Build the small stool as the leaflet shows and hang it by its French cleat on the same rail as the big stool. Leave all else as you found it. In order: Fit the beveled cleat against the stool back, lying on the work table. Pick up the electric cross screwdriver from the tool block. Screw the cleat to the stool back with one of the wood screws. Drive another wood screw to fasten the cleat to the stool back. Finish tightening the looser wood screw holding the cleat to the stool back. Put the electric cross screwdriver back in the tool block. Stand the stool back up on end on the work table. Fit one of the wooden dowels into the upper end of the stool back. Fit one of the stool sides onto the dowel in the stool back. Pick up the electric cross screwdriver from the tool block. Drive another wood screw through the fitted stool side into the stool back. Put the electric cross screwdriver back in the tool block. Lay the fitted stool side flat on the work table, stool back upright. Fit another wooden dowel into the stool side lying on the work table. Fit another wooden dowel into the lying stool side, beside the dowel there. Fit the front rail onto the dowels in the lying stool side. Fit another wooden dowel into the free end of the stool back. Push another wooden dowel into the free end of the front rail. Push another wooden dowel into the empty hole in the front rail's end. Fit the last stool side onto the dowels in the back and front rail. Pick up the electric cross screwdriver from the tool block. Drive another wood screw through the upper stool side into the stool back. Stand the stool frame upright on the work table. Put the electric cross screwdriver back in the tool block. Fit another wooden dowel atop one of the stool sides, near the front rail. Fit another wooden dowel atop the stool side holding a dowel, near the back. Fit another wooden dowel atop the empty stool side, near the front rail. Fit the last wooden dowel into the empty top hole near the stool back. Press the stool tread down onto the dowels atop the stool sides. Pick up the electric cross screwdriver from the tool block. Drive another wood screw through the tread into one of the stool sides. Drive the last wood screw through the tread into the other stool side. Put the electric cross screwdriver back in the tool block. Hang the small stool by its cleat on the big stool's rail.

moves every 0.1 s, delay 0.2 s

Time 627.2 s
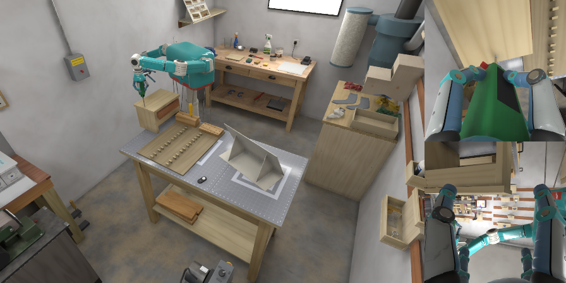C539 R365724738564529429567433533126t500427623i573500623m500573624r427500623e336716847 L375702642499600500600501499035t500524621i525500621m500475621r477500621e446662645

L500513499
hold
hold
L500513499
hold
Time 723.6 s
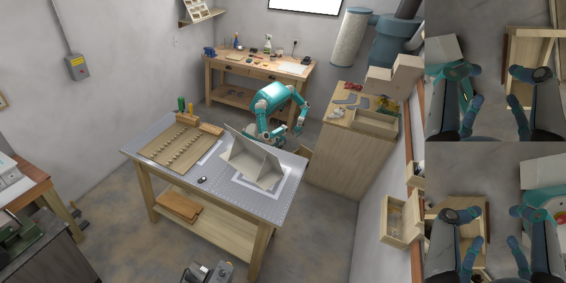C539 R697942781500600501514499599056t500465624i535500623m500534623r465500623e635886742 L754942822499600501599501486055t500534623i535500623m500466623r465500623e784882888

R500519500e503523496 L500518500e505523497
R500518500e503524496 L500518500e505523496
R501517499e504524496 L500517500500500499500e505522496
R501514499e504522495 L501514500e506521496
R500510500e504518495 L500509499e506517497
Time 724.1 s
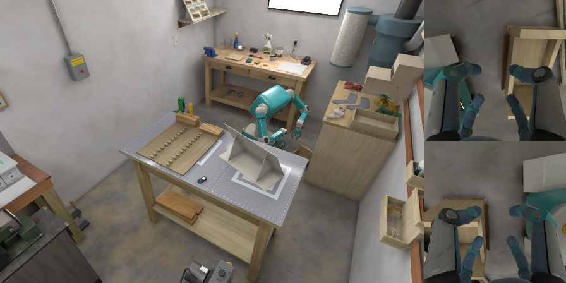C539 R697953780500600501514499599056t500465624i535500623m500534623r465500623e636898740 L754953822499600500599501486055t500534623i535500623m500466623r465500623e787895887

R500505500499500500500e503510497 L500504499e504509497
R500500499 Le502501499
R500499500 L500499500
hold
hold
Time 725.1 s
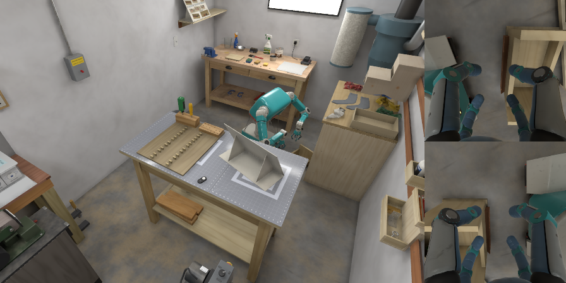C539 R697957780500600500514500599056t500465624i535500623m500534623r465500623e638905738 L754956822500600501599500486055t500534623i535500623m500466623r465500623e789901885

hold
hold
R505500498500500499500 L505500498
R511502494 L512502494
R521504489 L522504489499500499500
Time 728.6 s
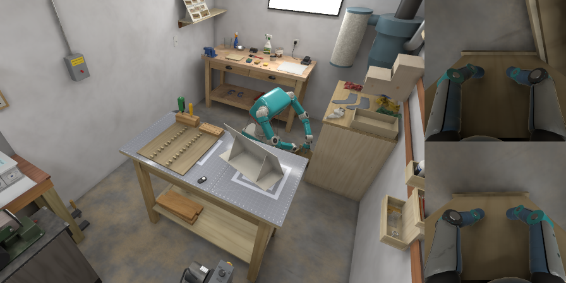C539 R729994764501600500515500599045t500471623i530500623m500530623r470500623e664910753 L786994805500600500599500484046t500530623i530500623m500470623r471500623e780905868

hold
R500499500
hold
hold
hold
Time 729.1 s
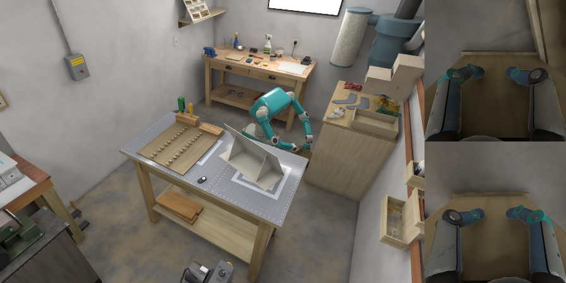C539 R729994764500600500516500599045t500471623i530500623m500529623r470500623e664910753 L786994805500600500599500484046t500530623i530500623m500470623r471500623e780905868

R500499500 L500499500
R500500500 L500501500
R500502500 L500502499
R500502500 L500502500
R500502501 L500502500
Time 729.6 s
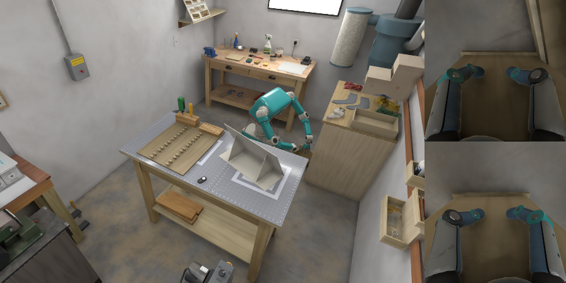C539 R729994763500600500516500599045t500471623i530500623m500530623r470500623e664910753 L786994805500600500599500484046t500530623i530500623m500470623r471500623e780905868

R500502501 L499502501
R500503500 L499502500
R500503500 L500502500
R499502500 L500502500
R499502500 L500502500
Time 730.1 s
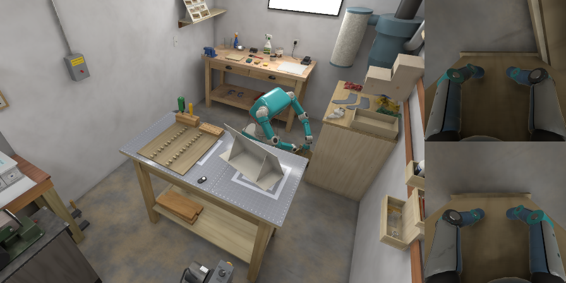C539 R730997764501600500515500599045t500471623i530500623m500530623r470500623e665910754 L786996805500600500599500484046t500530623i530500623m500470623r471500623e779906867

R499503500 L500502500
R500499500 L500499500 B500500500
hold
L500499501
hold
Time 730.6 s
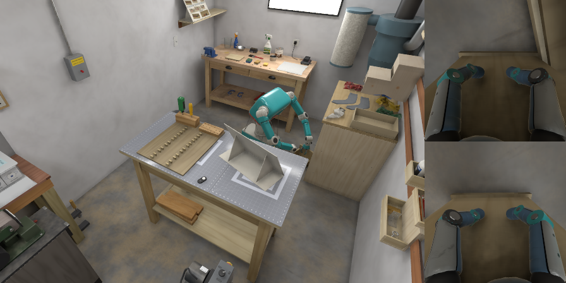C539 R730997764501600500515500599045t500471623i530500623m500530623r470500623e665910755 L786997804500600499599500484046t500530623i530500623m500470623r471500623e778906867

R499499500
hold
Rt500503500i498500500m500497500r502500500 Lt500497500i498500500m500502500r503500500
Rt500511500i489500500m500489500r511500500 Lt500489500i489500500m500511500r511500500
Rt500512500i488500500m500488500r512500500 Lt500488500i488500500m500512500r512500500
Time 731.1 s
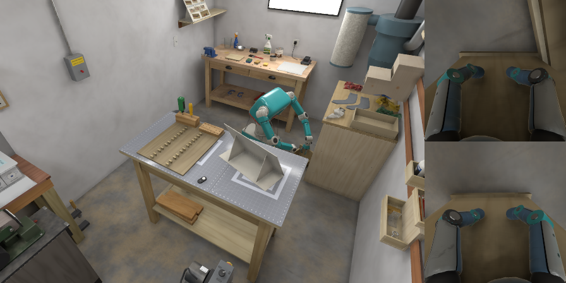C539 R730997764501600500515500599045t500471623i530500623m500529623r470500623e665910755 L786997804500600500599500484046t500530623i530500623m500470623r471500623e778906867

Rt500511500i488500500m500488500r512500500 Lt500488500i488500500m500512500r512500500
Rt500505500i495500500m500497500r505500500 Lt500493497i490500496m500511496r511500496
Rt500505498i494500498m500492497r507500497 Lt500481488i474500483m500527482r528500481
Rt500518489i476500485m500474484r525500485 Lt500473480i465500471m500536470r537500469
Rt500528480i463500471m500461469r538500470 Li465500472m500536471r537500470
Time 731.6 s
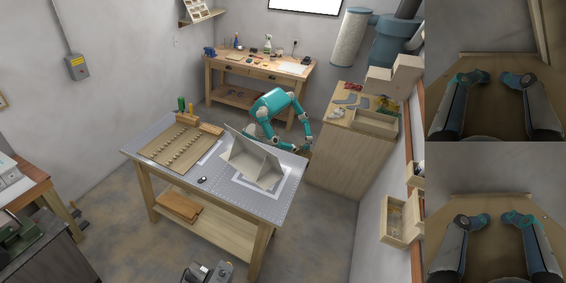C539 R730997764501600500515500599026t500481624i520500624m500521625r479500624e665910755 L786997804500600500599500484024t500519624i519500623m500481624r481500624e778906867

Rt500531476i460500465m500458463r541500464 Lt500472478i462500467m500538466r539500465
Rt500531476i460500463m500458461r542500462 Lt500475482i465500472m500536471r537500470
Rm500457460r542500461 Lt500479486i470500478m500532477r533500476
Rt500530476i460500462 Li470500479m500531478r532500477
hold
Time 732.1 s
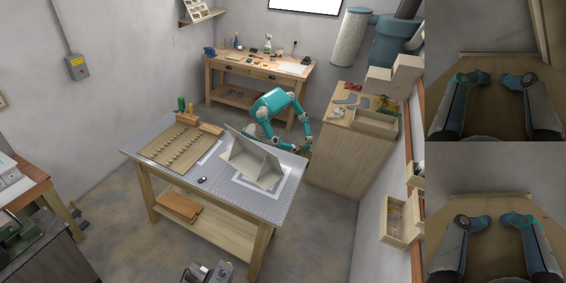C539 R730997764501600500516500599021t500484622i517500622m500518623r481500623e665910755 L786997804500600500599500484022t500517622i518500622m500482622r482500623e778906866

hold
R498497501 L498497501t500478485i469500476m500533475r534500474
R496495502 L496495503t500475482i465500472m500536471r537500469
R495492503 L495492503t500472479i462500467m500539466r540500464
R495489502 L495489503t500471477i461500464m500540463r541500461
R495485502 L495485503t500471478
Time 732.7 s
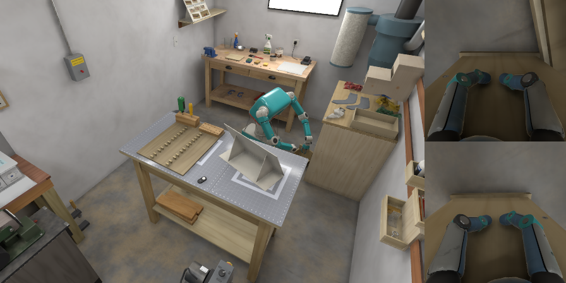C539 R729997764501600500516500599021t500484622i517500622m500518623r481500623e664911754 L785997805500600500599500484022t500517622i518500622m500482622r482500623e779906868

R493482504 L494482504
R492477505 L492477505
R491474505 L492475506
R490474505 L490476506500499499500
R489476504500499500500 L488478507
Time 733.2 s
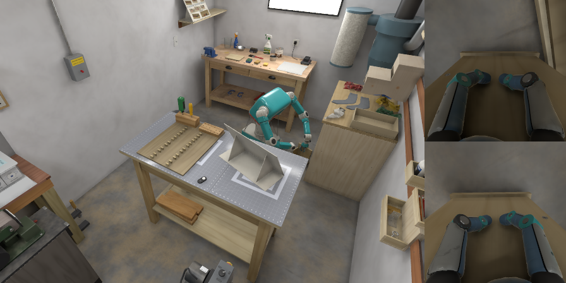C539 R725991766500600499515500599021t500484622i517500622m500518623r481500623e659910750 L781990807499600499599500484021t500516622i518500622m500482622r482500623e782905873

R488476503501498500500 L485477507501498499500
R486476501501497500500 L481477507501496499500
R484475499501495499500 L477476508501495499500
R482475498500494499500 L474476509501494499500
R482475497500494500500 L472477509501493499500
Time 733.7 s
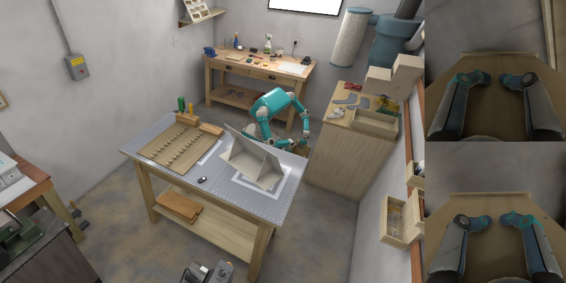C539 R719980768500600499512501599021t500484622i517500622m500518623r481500623e652908744 L774980811500600499599500488021t500516622i518500622m500482622r482500623e785904879

R482475497501494500500 L472478509501493499500
R486479497501495500500 L477481507501494499500
R490484498500496499500 L484486505501496499500
R495490499 L491491502
hold
